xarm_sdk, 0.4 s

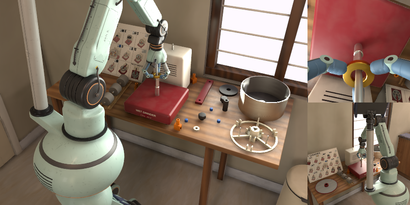R 423 56 180, 0 1 -100, -5 100 1, 37, tips 0 -27 132, 24 13 132, -22 12 132. Base. Camera -511 -773 979, 59 54 -61, 66 -75 -2
arm.set_servo_cartesian([423.0, 56.0, 179.9, 179.4, 0.1, -176.9])
arm.set_gripper_position(220)
arm.move_thumb(0.0, -26.7, 132.3)
arm.move_index(23.7, 12.6, 132.1)
arm.move_middle(-22.5, 12.2, 131.9)
base.move(0.0, 0.0, 0.0)

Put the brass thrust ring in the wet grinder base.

arm.set_gripper_position(254)
arm.move_thumb(0.0, -30.3, 132.3)
arm.move_index(27.0, 14.6, 132.3)
arm.move_middle(-25.8, 14.3, 132.0)
